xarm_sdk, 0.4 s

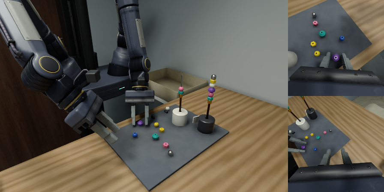R 529 -192 896, 42 50 -76, 77 -64 0, 34. L 429 -24 805, 40 -33 -85, -64 -77 0, 37. Base. Camera 875 -366 1189, -70 57 -44, 64 77 -2
right.set_servo_cartesian([529.0, -192.2, 895.8, -179.9, -40.5, 49.9])
right.set_gripper_position(262)
left.set_servo_cartesian([429.1, -24.0, 804.7, 180.0, -31.3, -40.0])
left.set_gripper_position(286)
base.move(0.0, 0.0, 0.0)

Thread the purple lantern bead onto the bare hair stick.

left.set_servo_cartesian([428.1, -24.1, 804.1, 180.0, -31.3, -40.0])
left.set_gripper_position(140)
base.move(0.1, 0.0, 0.0)
